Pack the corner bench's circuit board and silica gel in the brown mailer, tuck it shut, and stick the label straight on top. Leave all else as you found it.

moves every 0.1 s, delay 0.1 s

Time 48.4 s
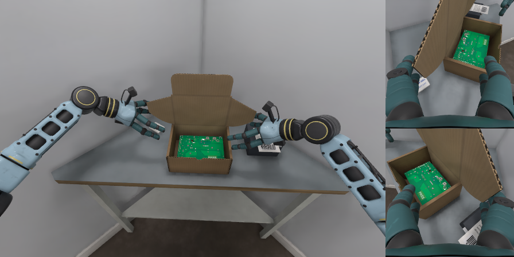C548 R538611343441558556568500573112t519434631i519568630m481566631r481434631e603598244 L465610358578557524529500404112t519566632i519434631m481434631r481566632e394584273 E503547

R469499472500511501500i500496502 L508500485500485501500e482495482
R473498477500501500500 L514500477500477501500
R478497482500493500500 L518499471500474500500
R483498488500487500500i500497501 L523498467501474499500
R486498491500484500500 L527497465501476499500
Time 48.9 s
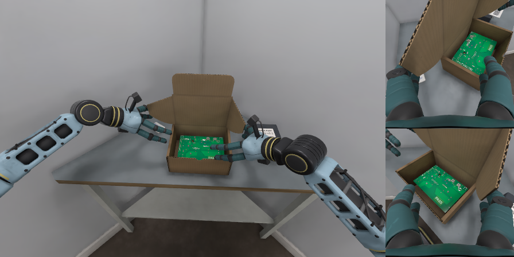C548 R528611333446557562575500566112t519434631i519567631m481566631r481434631e601602241 L469610352570559542551500414112t519566632i519432631m481434631r481566632e388581266 E503547

R489498494500482500500i500496501 L529496466501481499500i500503501
R491498496500480500500 L529496469501488499500
R492497500500480500500 L527497471500500500500i500504501
R491497504500480500500i500495502 L525498474500511500500
R491497507501480500500 L521499480500521500500
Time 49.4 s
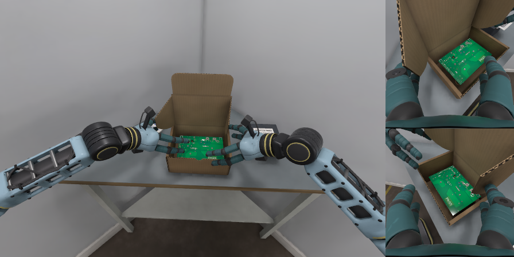C548 R521610331431558543553500585112t519434631i519566631m481566631r481434631e601598248 L481609338559557557569500428112t519566632i519433631m481434631r481566632e386585262 E503547

R491498510501480500500 L517500487500526500500r500500499
R492498513500480500500 L514500495500529500500
R492499516500481500500i500498501 L513500502500529500500i500505503
R493498521500483500500 L514499512500530500500i500506503
R493499523500485500500i500501500 L514498520500530500500
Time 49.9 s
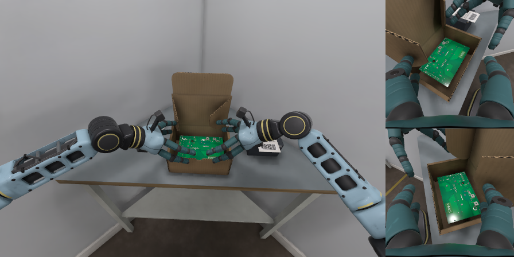C548 R518610337421557521526500596112t519434631i519563632m481566631r481434631e595597260 L489610334576558530537500407112t519566632i519432630m481434631r481566631e390583269 E503547

R495499523500488500500 L514498528500528499500i500505502
R496500522500490500500i500502499 L514498532500524499500
R497500519500493500500i500502499 L511499531500517500500
R498500515501495500500i500503499 L508499525501511500500i500500499
R499499509i500503499 L504499515i500498499
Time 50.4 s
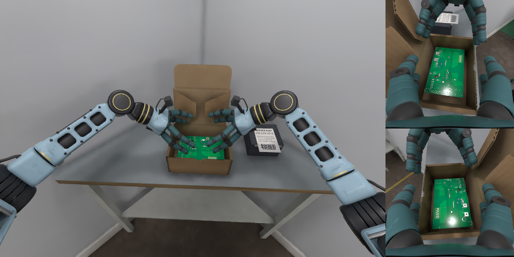C548 R516610345418557508510501599112t519434631i519563632m481566631r481434631e587593270 L494609344582557502503499400111t519566632i519438633m481434631r481566631e404584281 E503547

R500499504501499499500 L501499507i500497498
Rm500502499 Li500496499
Rm500503499 Lm500498499
Lm500497498
Rm500504499
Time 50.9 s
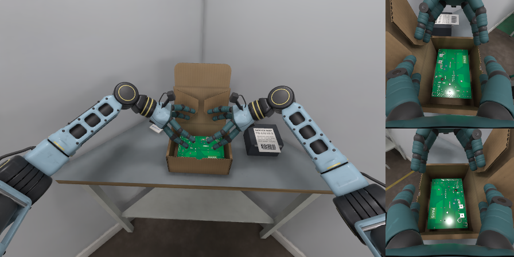C548 R515609348418557507508500600112t519434631i519566631m481564632r481434631e585592273 L495609349582557499499500400112t519566632i519435631m481436632r481566631e409584285 E503547

L500500499m500496498
Rm500504498 Lm500498499
Rm500505498
Lm500499500
Rm500505498
hold
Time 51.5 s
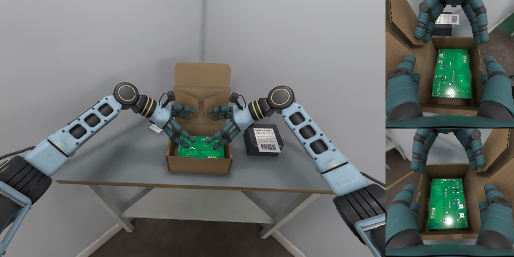C548 R515609348418557507508500600112t519434631i519566631m481565632r481434631e585592273 L495609349582557499499500400112t519566632i519434632m481435631r481566631e409584284 E503547

Rm500505498
hold
Lm500498499
hold
R500500497500501500500m500504498 L500500498
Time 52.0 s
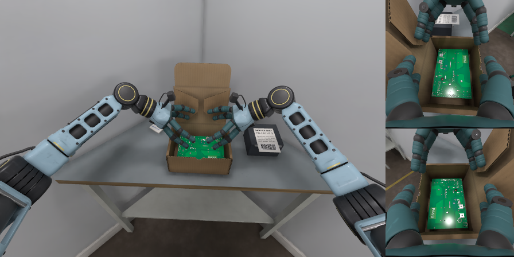C548 R515609348418557507508500600112t519434631i519566631m481566631r481434631e585592273 L495609349582557499499500400112t519566632i519434632m481435631r481566631e409584284 E503547

R501499489500503500500 L498499489500496500500m500497499
R503499479500507500500 L495499477500492500500
R506499469500512500500m500503498 L491499467500486500500i500499499
R507499463500517500500m500501499 L489499462500481500500m500500501
R510500464500521500500m500498501 L486500464499476500500m500501501
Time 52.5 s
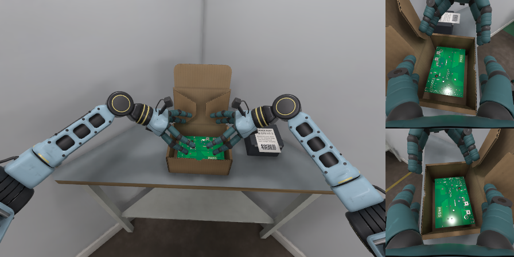C548 R517609339420558517521500598112t519434631i519566631m481569629r481434631e593596262 L492609340581558512514501401112t519566632i519435631m481433631r481566631e397584275 E503547

R512500469500525501500m500497502e533503455 L483501470499473500500m500501500e461486466
R518501477500526501500 L477501480499473499500m500501500
R523501483500525501500m500498501 L471500488500476499500
R530501489500520501500 L463500494500482499500
R535500493499515500500t500506500i500494500m500493500r500506500 L456499499500488500500t500494499i500507500m500506500r500493500
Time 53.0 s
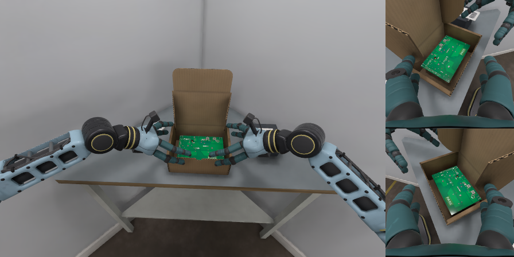C548 R526610331432557545555500583112t519434631i519566631m481566631r481434631e606596244 L481610333571557541549500413112t519566632i519434631m481434631r481566631e382578262 E503547

R539497497498511498500t500512500i500488500m500488500r500512500 L451498510499493501500t500488499i500513500m500512500r500487500
R540492499496509495500t500512500 L449497522498495502500r500487500
R535487502493510492500t500511500i500489500m500489500r500511500 L447496534497497504500t500489500i500512500m500511500r500488500
R530483505490511490500t500511500i500490500m500490500r500511500 L448495542497497505500t500489500i500511500m500511500r500489500
R524482506490511489500t500511500i500489500m500489500r500511500 L452498549496498506500t500494500i500505500m500510500r500495500
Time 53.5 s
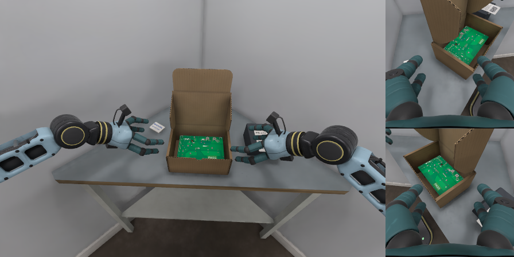C548 R542606331444565551568501573086t519450631i519552632m481552632r481448631e613588240 L458609343565561544556500417085t519550631i519449631m481448631r481550631e377571257 E503547

R518484505491509490500t500511500i500490500m500489500r500511500 L459504554495497507500t500495500i500505500m500504500r500495500
R512489503t500511500i500490500m500490500r500511500 L470512559494497508500i500503500m500504500
R506494501497502497500t500511500i500490500m500489500r500511500 L482520560494496509500t500494500i500508500m500506500r500492500e536514547
Rt500511500i500489500m500489500r500511500 L496527555495496508500t500499500i500502500m500502500r500498500e541511548
Rt500512500i500489500m500489500r500512500 L507531548497497507500t500494500i500509500m500508500r500491500
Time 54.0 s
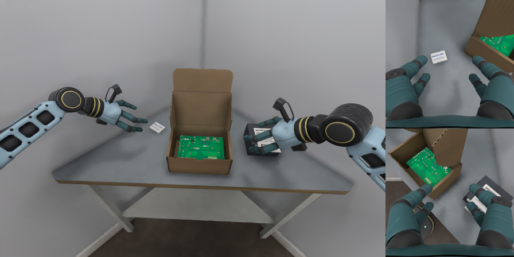C548 R547602332455574549574500567055t519467631i519538632m481537632r481464632e613585245 L446615368558571541559498419070t519543631i519457631m481457631r481543631e390576273 E503547

R500500499t500512500i500488500m500488500r500512500 L517534538498498505500t500502500i500499500m500499500r500502500
Rt500513499i500488499m500487499r500512499 L523535529500498504500i500498500
Rt500513499i500487499m500487499r500513499 L523531520t500503500
Rt500506500i500487500m500487500r500513500 L519524514
Rt500505500i500488500m500489500r500511500 L512514507
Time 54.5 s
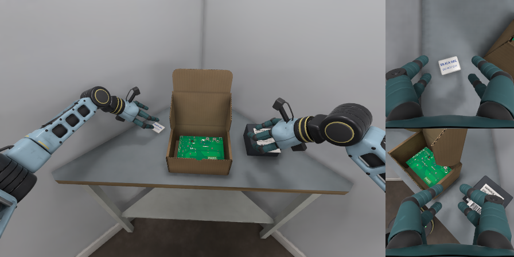C548 R547603332455574549574500568020t519484631i519521631m481520631r481481631e613585244 L454629381554574540560499420073t519545631i519456631m481456632r481544631e405581284 E503547

Rt500503500i500495500m500495500r500505500
Rt500502500i500497500m500498500
Rt500506498i500492497m500492497r500508497
Rt500501500i500499500m500499500r500501500 L500499499500500500500
Rt500505498i500491497m500491497r500509497
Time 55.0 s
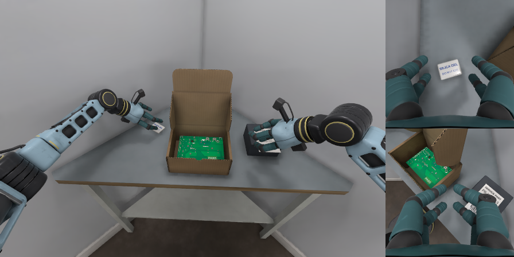C548 R547603332455574549574500568006t519489630i519511630m481511630r481490630e613585245 L455631382553574541561500421073t519545631i519455631m481456632r481544631e407581285 E503547

Rt500498501i500502501m500502501r500498501
Rt500499501i500501501m500501501 L501500499500499500500t500502500i500498500m500497500r500502500
L503504501499495501500
L506509504497490503500r500502500
L510513507495486504500
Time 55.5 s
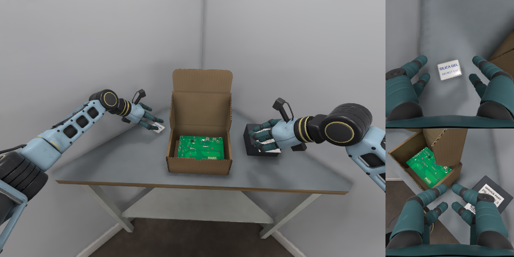C548 R547602332455574549574500568007t519488631i519512631m481511631r481488631e613585245 L456632383550575542565500424076t519546631i519454631m481454632r481546631e408581286 E503547

L512516508495484505500
L511517508495484505500
L509518507496485505500
L506519504497490504500
L503517501
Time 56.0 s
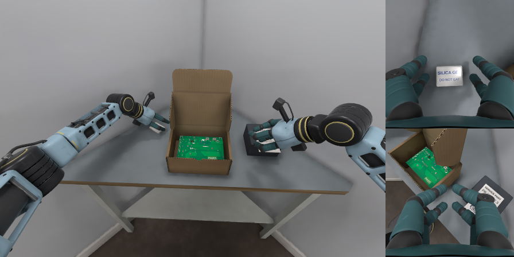C548 R547603332455574549574500568008t519488631i519512631m481512631r481488631e613585245 L460640386535582546580499439077t519546631i519454631m481453632r481546631e416582289 E503547

L501511500500498501500
L500505499
hold
hold
Lt500495500i500505500m500504500r500495500
hold
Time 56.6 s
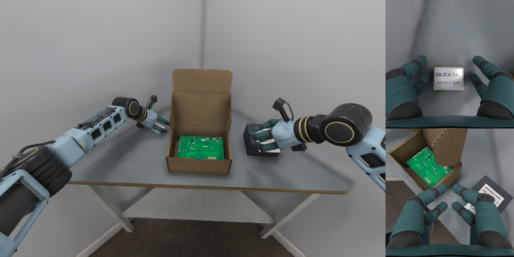C548 R547603332455574549574500568008t519488631i519512631m481512631r481488631e613585245 L460643387534582546581500441077t519546631i519454631m481453631r481546631e418582290 E503547

Lt500495500
Lt500495500i500505500m500504500r500495500
Lt500495500i500505500m500504500r500495500
Lt500495500i500505500m500504500r500495500
Lt500495500i500505500m500504500r500495500
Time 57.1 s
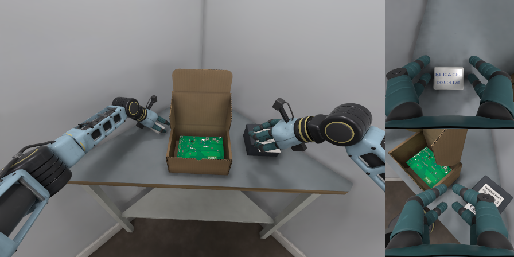C548 R547603332455574549574500568008t519488631i519512631m481512631r481488631e613585245 L460643387534582546581500441062t519538631i519461631m481456631r481541631e418582290 E503547

Lt500495500i500505500m500505500r500495500
Lt500495500i500505500r500495500
Lt500495500i500505500m500505500r500499500
Lt500495500i500505500m500505500
Lt500495500i500505500m500505500r500501500
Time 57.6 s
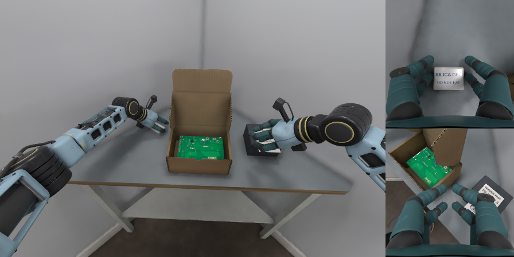C548 R547603332455574549574500568008t519488631i519512631m481512631r481488631e613585245 L460643387534582546581500441048t519531631i519467631m481460631r481538631e418582290 E503547

Lt500495500i500505500m500505500
Lt500495500i500505500m500505500
Lt500495500i500505500m500505500
Lt500495500i500505500m500505500
Lt500495500i500505500m500505500
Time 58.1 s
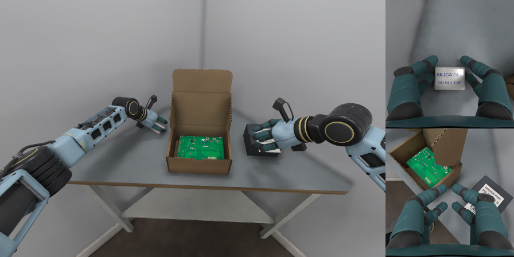C548 R547603332455574549574500568008t519488631i519512631m481512631r481488631e613585245 L460643387534582546581500441034t519524631i519474631m481463631r481538631e418582290 E503547

Lt500495500i500505500m500505500
Lt500495500i500505500
Lt500495500i500505500m500500499
Lt500495500i500505500m500500499
Lt500495500i500505500m500499500
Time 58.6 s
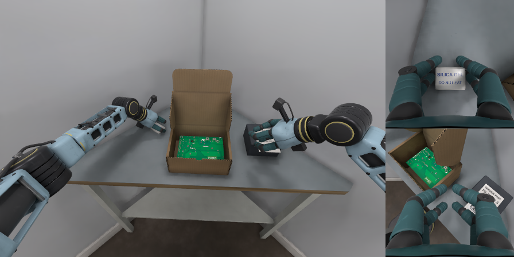C548 R547603332455574549574500568008t519488631i519512631m481512631r481488631e613585245 L460643387534582546581500441020t519517631i519481631m481464631r481539631e418582290 E503547

Lt500495500i500505500m500500501
Lt500495500i500505500
Lt500495500i500505500
Lt500495500i500505500
Lt500495500i500505500
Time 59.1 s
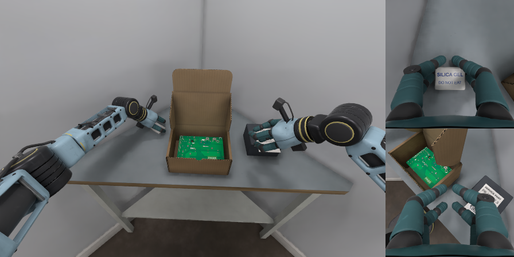C548 R547603332455574549574500568008t519488631i519512631m481512631r481488631e613585245 L460643387534582546581500441006t519509631i519487631m481463631r481539631e418582290 E503547

Lt500496500i500505500
Lt500497500i500505500
Lt500499499i500502499r500499500
Lt500493496i500510495m500511498r500488499
Lt500491495i500513493m500515497r500484498
Lt500497499i500504498m500506499r500495500
Lm500504500
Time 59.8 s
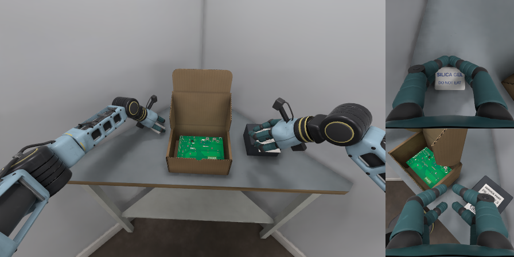C548 R547603332455574549574500568008t519488631i519512631m481512631r481488631e613585245 L460643387534582546581500441000t519504630i519493631m481465631r481537631e418582290 E503547

Lt500498499
Lt500498499i500503498
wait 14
L499496499
L499488498
L497478496
L494471491
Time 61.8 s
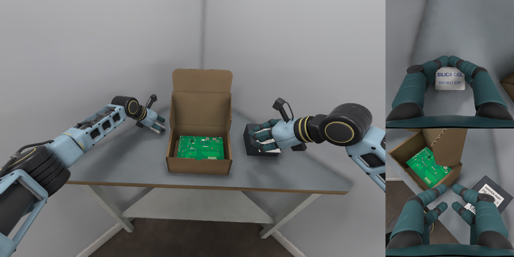C548 R547603332454574549574500568008t519488631i519512631m481512631r481488631e613585244 L460640386534582546581500441000t519505631i519492630m481465631r481537631e416582289 E503547

L492471488e476490494
L492475487
L494483490
L497491494
L499496498
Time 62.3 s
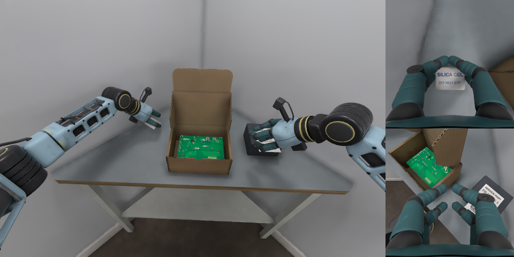C548 R547602332455574549574500568008t519488631i519512631m481512631r481488631e613585245 L457630382534582546581500441000t519505631i519492630m481465631r481537631e407578287 E503547

hold
hold
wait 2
L496490493
L491479486
L487466475
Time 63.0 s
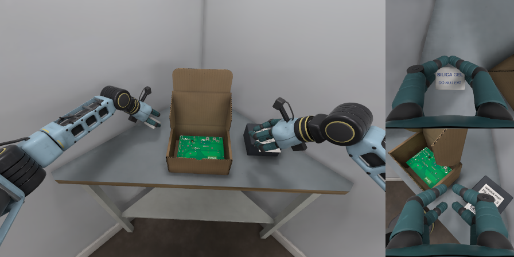C548 R547602332454574549574500568008t519488631i519512631m481512631r481488631e613585244 L457629381534582546581500441000t519505631i519492630m481465631r481537631e405577285 E503547

L487459464
L496461450500499500500
L508468439
L520477432499499500500
L527482430499499499500e478491478
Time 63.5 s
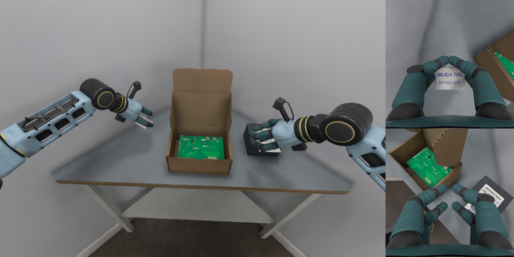C548 R547602332454574549574500568008t519488631i519512631m481512631r481488631e613585245 L454615366533582547581501442000t519505631i519492630m481465631r481537631e392573277 E503547

L532486431499498499500e485493484
L537488434e494497493
L547491444499499500500e508506508
L556493458e524513523
L565496475e541518536
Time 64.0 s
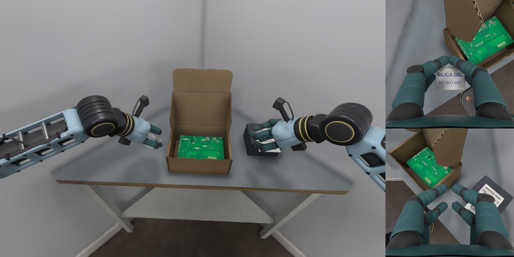C548 R547602332455574549574500568008t519488631i519512631m481512631r481488631e613585245 L471608336532581549583501444000t519505631i519492630m481465631r481537631e388573274 E503547

L569498488499500500500e551518540
L565503501e555516537
L558509511e553512530
L545517522
L533523529t500499499
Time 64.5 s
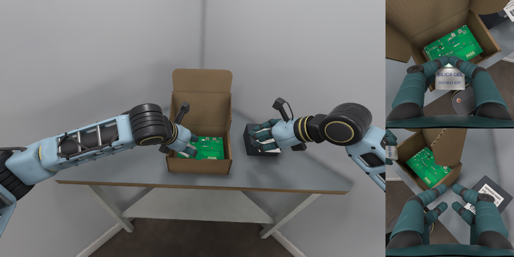C548 R547602332455574549574500568008t519488631i519512631m481512631r481488631e613585245 L495609333531582548583501445000t519505631i519492630m481465631r481537631e406579286 E503547

L521528531
L512531527
L505531520
L501528513
L499524508
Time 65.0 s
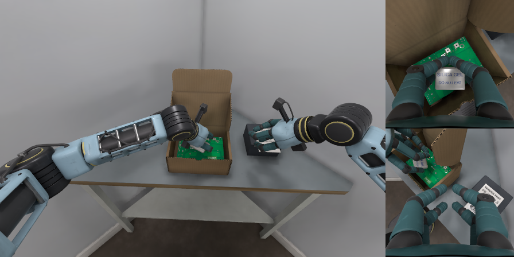C548 R547603332455574549574500568008t519488631i519512631m481512631r481488631e613585245 L506622346531582547583500444000t519505630i519492630m481465631r481537631e419584289 E503547

L499521504i500503499e501505498
L499514501t500508502i500494501m500501500r500498500
Lt500525502i500478502m500497500r500502500
Lt500535501i500467501m500494500r500505500
L498499499i500470500m500493500r500505500
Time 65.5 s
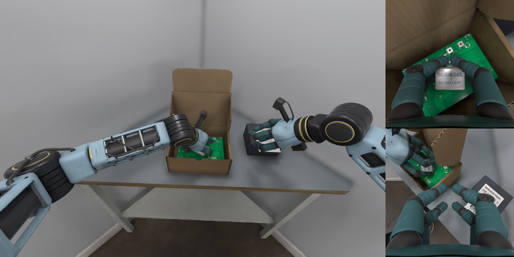C548 R547602332454574549574500568008t519488631i519512631m481512631r481488631e613585245 L506629347532582548583500444021t519519632i519482632m481463631r481538631e419585289 E503547

Lt500517499i500481499m500495500
Li500492499
hold
hold
hold
hold
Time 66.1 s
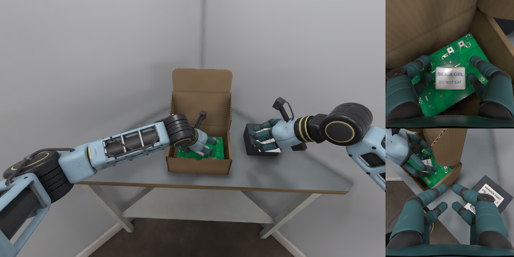C548 R547602332454574549574500568008t519488631i519512631m481512631r481488631e613585245 L506629347532582548583500444068t519542632i519458631m481458631r481542631e419585289 E503547

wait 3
L498488497
L498476493
L497463485
L496457478
L493450470500502501500e488483504
L491445467501504504500t500495500i500506500m500506500r500494500e489478506
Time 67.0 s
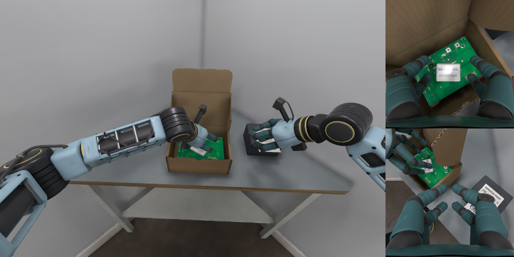C548 R547602332454574549574500568008t519488631i519512631m481512631r481488631e613585245 L505618343532582548583500444068t519542632i519458631m481458631r481542631e417582289 E503547

L489444473502510510500t500489500i500512500m500512500r500488500e495472510
L490445485503517517500i500512500r500488500e503467514
L491449497504522521500t500489500i500512500m500512500r500488500e509462516
L492452504505524523500t500488500i500511500m500512500r500488500
L492455508505524524500t500492498i500510498m500510498r500490498
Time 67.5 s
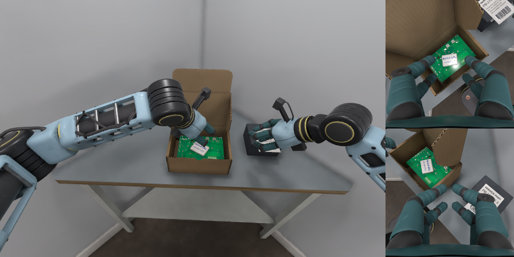C548 R547602332454574549574500568008t519488631i519512631m481512631r481488631e613585245 L501593335525585546568519429043t519530632i519471631m481470631r481529631e416567295 E503547

L492456509505524524500t500495500i500504500m500504500r500496500
L493456509505525523500t500493498i500510498m500510498r500490498
L493457510505525523500t500486495i500520493m500520493r500480493
L494457515505524523500t500496499i500506499m500506499r500494499
L495459522504523522500t500504502i500495502m500495502r500505502
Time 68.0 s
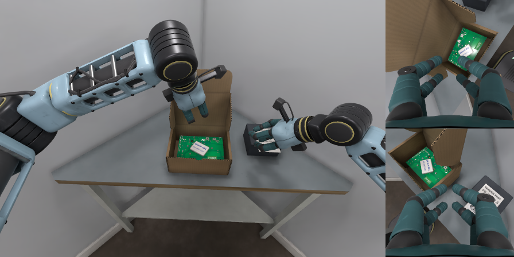C548 R547602332455574549574500568008t519488631i519512631m481512631r481488631e613585245 L498575339512588546527542413011t519515628i519487628m481487628r481513628e422552299 E503547

L500464532502519518500
L504470541500515514500
L508480549497509508500t500502500
L511487552496505504500i500498500m500498500r500502500
L510493546496502501500
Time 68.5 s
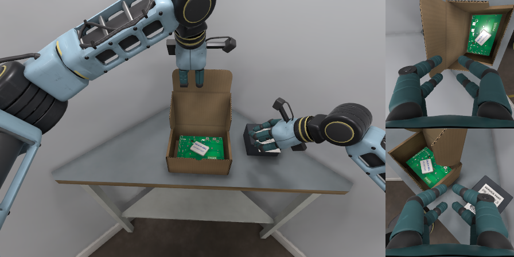C548 R547602332455574549574500568008t519488631i519512631m481512631r481488631e613585245 L499561356503590543495543410027t519522631i519479631m481479631r481521631e437541300 E503547

L508496534498500500500
L504498519
hold
hold
L498500500
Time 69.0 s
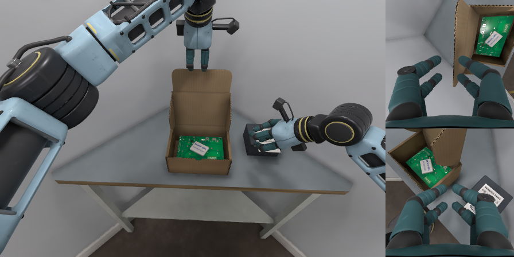C548 R547602332454574549574500568008t519488631i519512631m481512631r481488631e612585245 L502560367502592540494540409028t519522631i519478631m481478631r481522631e446538299 E503547

hold
hold
L499510498499500500500
L498520497498500500500e496508502
L498526496497500500500
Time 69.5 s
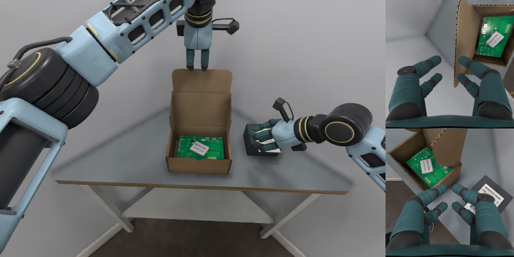C548 R547602332454574549574500568008t519488631i519512631m481512631r481488631e613585245 L502562367502592540494540409028t519522631i519478631m481478631r481522631e445539299 E503547

L498524497
L499516497
L499507498499500500500
L498501498
Lt500495500i500505500m500505500r500495500
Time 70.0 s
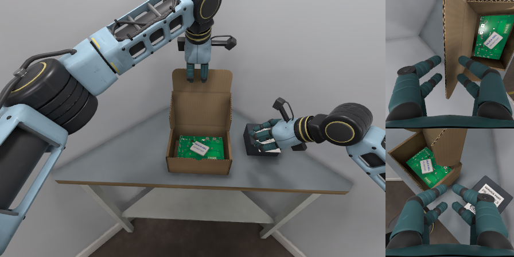C548 R547602332454574549574500568008t519488631i519512631m481512631r481488631e613585245 L502569367502593538494538408028t519522631i519478631m481478631r481522631e444542299 E503547

hold
Li500505500m500505500r500495500
Lt500495500i500505500m500505500r500495500
Lt500495500i500505500m500505500r500495500
Li500505500m500505500r500495500
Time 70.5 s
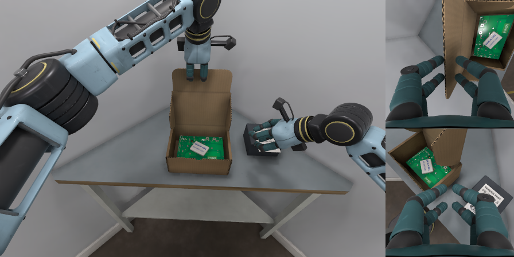C548 R547602332454574549574500568008t519488631i519512631m481512631r481488631e613585245 L502569367502593537494537407016t519516631i519484631m481484631r481516631e444542299 E503547

Lt500495500i500505500m500505500r500495500
Lt500495500i500505500m500505500r500495500
Lt500495500i500505500m500505500r500495500
Lt500495500i500505500m500505500r500495500
Lt500499500i500505500m500505500r500495500
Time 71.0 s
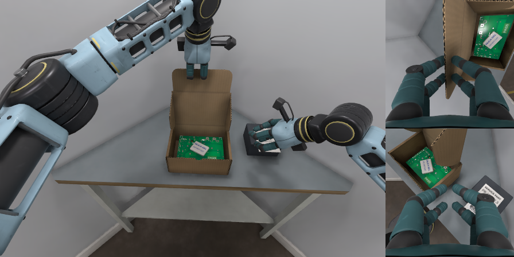C548 R547602332454574549574500568008t519488631i519512631m481512631r481488631e613585245 L502569367502593537494537407002t519508632i519491632m481491632r481509632e444542300 E503547

Lt500498499i500503499m500503499r500497499
Lt500495497i500509496m500509496r500492496
L499500499t500491496i500514493m500514493r500487493
Lt500490495i500515492m500515492r500486492
Lt500491496
Lr500487494
Lr500487494
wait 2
L498501492507500500500
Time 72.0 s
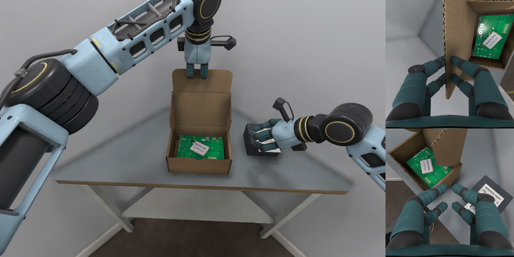C548 R547602332454574549574500568008t519488631i519512631m481512631r481488631e613585245 L502569367502593537494537407000t519507630i519492631m481492631r481508630e444542299 E503547

L498503484514500499500
L497507478520500499500
L497511476522500498500
L497516477522500498500
L498521480522500499500e472516497
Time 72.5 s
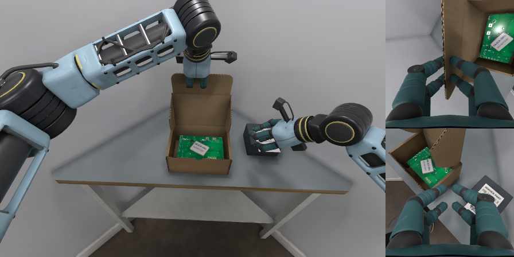C547 R547602332454574549574500568008t519488631i519512631m481512631r481488631e613586245 L501571360504579561495561421000t519506629i519491631m481491631r481506630e430547301 E503547

L498526483521500499500t500494498r500490496e478515497
Re500500501 L498529486521500499500t500495498r500490496e483515497
L498532488521500499500
L498530489521500499500
L498526488520500498500t500494497i500514494m500514494r500489494
